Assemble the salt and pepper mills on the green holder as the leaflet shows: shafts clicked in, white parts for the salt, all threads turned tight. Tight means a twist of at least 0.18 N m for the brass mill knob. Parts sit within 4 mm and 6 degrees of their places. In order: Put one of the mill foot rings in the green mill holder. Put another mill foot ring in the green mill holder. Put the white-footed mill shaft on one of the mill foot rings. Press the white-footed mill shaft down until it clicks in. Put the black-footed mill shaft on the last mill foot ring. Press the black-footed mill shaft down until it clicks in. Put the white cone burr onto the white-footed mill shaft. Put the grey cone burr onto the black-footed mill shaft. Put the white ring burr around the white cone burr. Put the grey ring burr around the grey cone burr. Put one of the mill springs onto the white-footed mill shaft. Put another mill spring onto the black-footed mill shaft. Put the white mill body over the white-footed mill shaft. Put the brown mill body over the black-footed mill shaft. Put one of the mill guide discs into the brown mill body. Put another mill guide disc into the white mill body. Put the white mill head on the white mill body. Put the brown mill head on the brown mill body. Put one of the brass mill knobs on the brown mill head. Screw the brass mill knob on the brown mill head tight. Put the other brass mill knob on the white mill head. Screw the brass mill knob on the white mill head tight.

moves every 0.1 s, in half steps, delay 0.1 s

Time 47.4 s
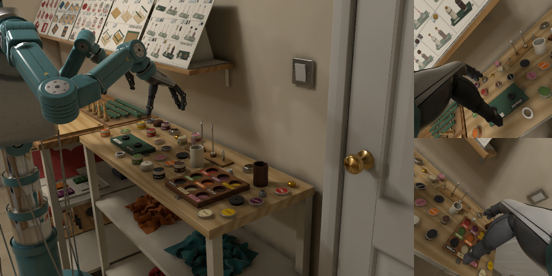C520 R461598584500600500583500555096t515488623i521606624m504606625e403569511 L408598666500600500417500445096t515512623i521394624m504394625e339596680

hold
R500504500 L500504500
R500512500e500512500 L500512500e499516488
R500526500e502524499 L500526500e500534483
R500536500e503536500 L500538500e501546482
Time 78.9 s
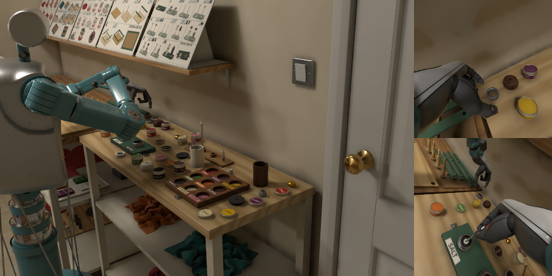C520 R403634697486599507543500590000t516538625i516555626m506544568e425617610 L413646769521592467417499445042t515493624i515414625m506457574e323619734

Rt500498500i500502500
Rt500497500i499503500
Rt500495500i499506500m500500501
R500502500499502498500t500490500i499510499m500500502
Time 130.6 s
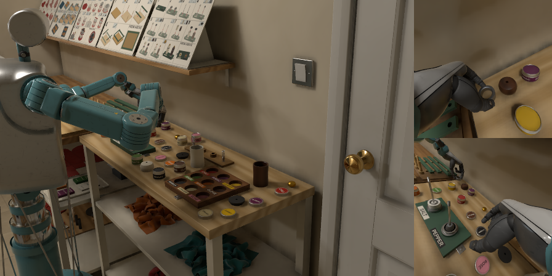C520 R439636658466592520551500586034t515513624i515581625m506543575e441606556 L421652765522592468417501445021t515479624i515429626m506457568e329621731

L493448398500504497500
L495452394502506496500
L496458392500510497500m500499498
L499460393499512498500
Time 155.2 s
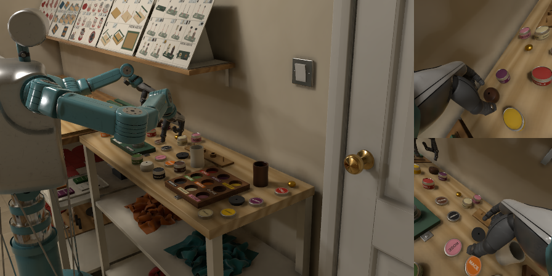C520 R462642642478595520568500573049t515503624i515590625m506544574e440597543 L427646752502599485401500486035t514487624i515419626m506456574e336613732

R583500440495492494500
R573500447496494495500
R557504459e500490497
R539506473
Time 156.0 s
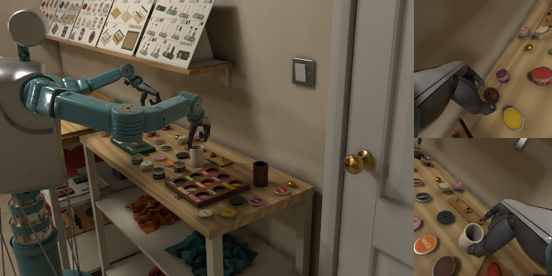C520 R485642626481597516564500577049t515503624i515590625m506544574e439594539 L427646752502599485401500486035t514487624i515419626m506456574e337613732

R495514504t500506500i500495500
R492526506
R492530506t500501500i500499500
R496522505t500505500i500496500m500500499
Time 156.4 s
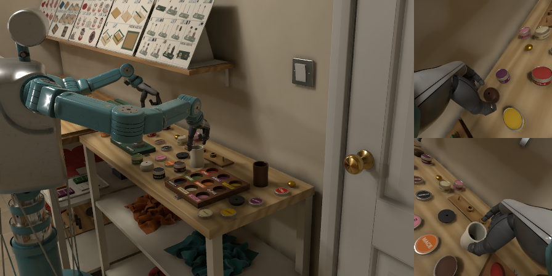C520 R484646627481597516564500577042t515508624i515586625m506544574e438595540 L427646752502599485401500486035t514487624i515419626m506456574e337613732

R497514502t500501500i500499500m499500500
R498504501t500504500i500496500m500500499
Rt500499500i500501500m500500501
hold
Rt500499500i500501500
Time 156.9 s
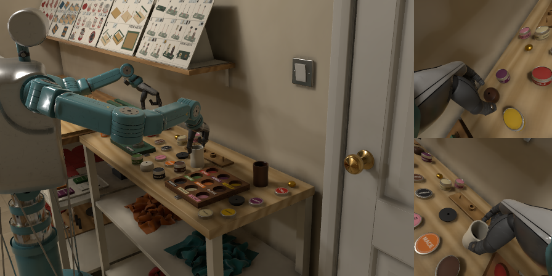C520 R483648627481597516564500577040t515509624i515585625m506544574e438596540 L427646752502599485401500486035t514487624i515419626m506456574e337613732

Rt500505500i500495500
R500502500i500495500
Ri500495500
Rt500504500i500495500
Ri500495500
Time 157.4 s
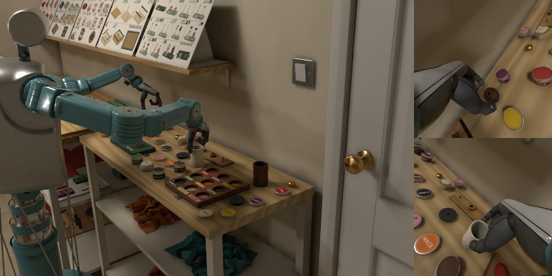C520 R483648627481597516564500577034t515513624i515580625m506544575e438596540 L427646752502599485401500486035t514487624i515419626m506456574e337613732

Rt500499500i500499500
Rt500503500i500497500m500500499
Rt500507499i500493499m500500497
R498490501t500508499
R498472501t500509499i501491499m500500497
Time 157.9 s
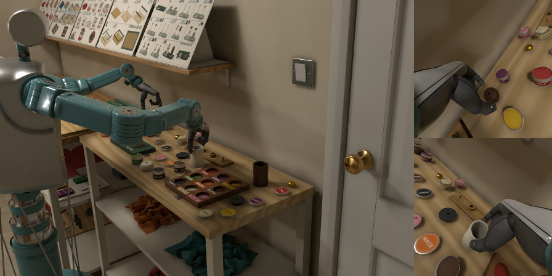C520 R483648627481597516564500577031t515515624i515577625m506544573e438596540 L427646752502599485401500486035t514487624i515419626m506456574e337613732

R486450505m500500497
R468434511m500500497
R450424520m500500497
R435424529m500500497
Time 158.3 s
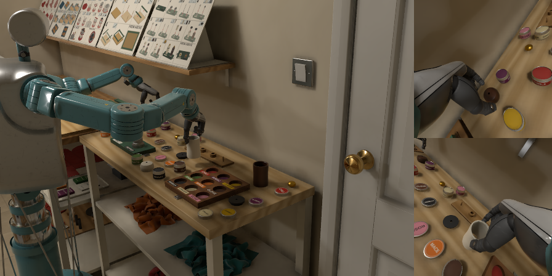C520 R479637629482597516564500577031t515515624i515577625m506544569e438593539 L427646752502599485401500486035t514487624i515419626m506456574e337613732

R425428540
R421434548m500500497
R418440554e517478532
R419444559m500500497
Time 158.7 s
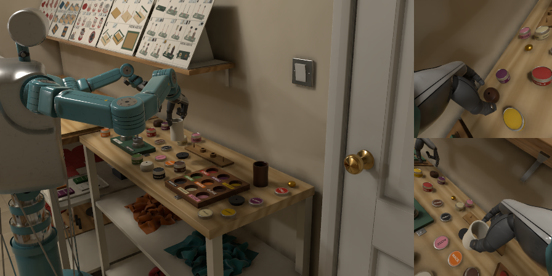C520 R463622638482597516564499577031t515515624i515577625m506544566e440589540 L427646752502599485401500486035t514487624i515419626m506456574e337613732

R420448563
R421454568
R421458572m500501499
R423460574
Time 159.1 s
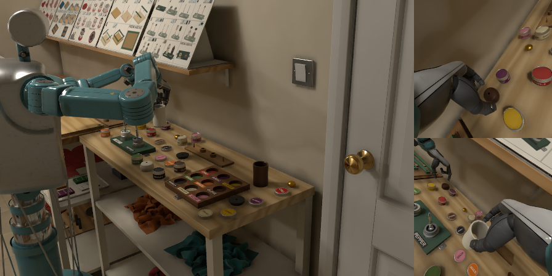C520 R446612651482597516564500577031t515515624i515577625m506544563e444585552 L427646752502599485401500486035t514487624i515419626m506456574e337613732

R424466578e512472596
R425472580e506470598
R426476581
R424480582500498500500
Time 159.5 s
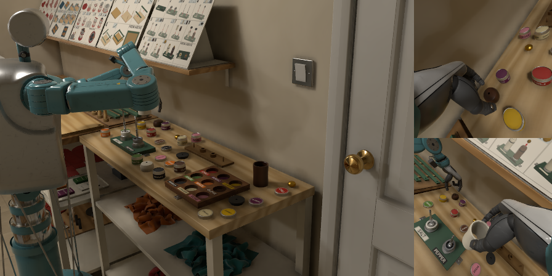C520 R430605667481597516564500577031t515515624i515577625m506545563e447580571 L427646752502599485401500486035t514487624i515419626m506456574e337613732

R424486585
R425494587
R429502581
R435510574e466490584
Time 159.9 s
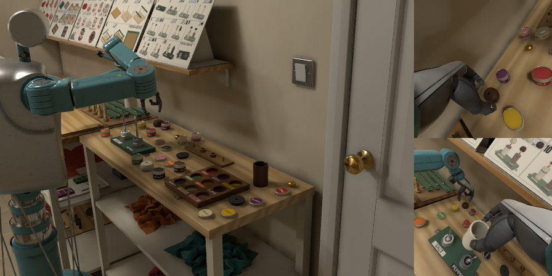C520 R413603685481597515563500577031t515515624i515577625m506545563e443576594 L427646752502599485401500486035t514487624i515419626m506456574e337613732

R449520559e470496563
R466528538
R483526520
hold
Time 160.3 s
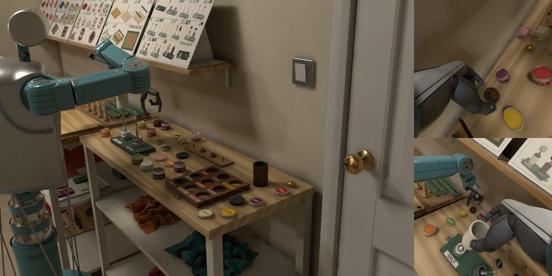C520 R404607696481597515563500577031t515515624i515577625m506545563e437576608 L427646752502599485401500486035t514487624i515419626m506456574e337613732

hold
hold
R500518500
R498538501
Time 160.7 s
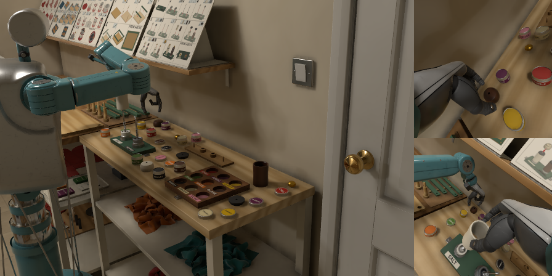C520 R404608697481597516563500577031t515515624i515577625m506545563e436577609 L427646752502599485401500486035t514487624i515419626m506456574e337613732

R500558503
R501570502
R502582499
R500580500e501540494
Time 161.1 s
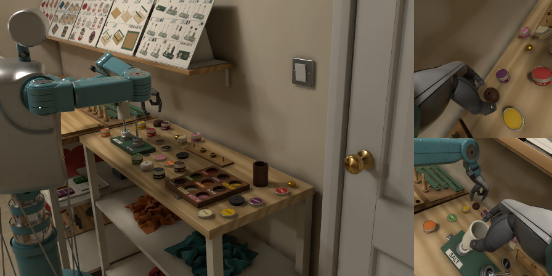C520 R404621697481597515563500577031t515515624i515577625m506545563e436584609 L427646752502599485401500486035t514487624i515419626m506456574e337613732

R500566500
R500552500
R499540498
R499534498
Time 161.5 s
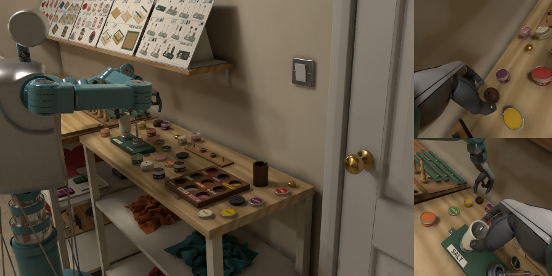C520 R404635697481597515563500577031t515515624i515577625m506545563e436591608 L427646752502599485401500486035t514487624i515419626m506456574e337613732

R500528500
R500524500
R500514500
hold
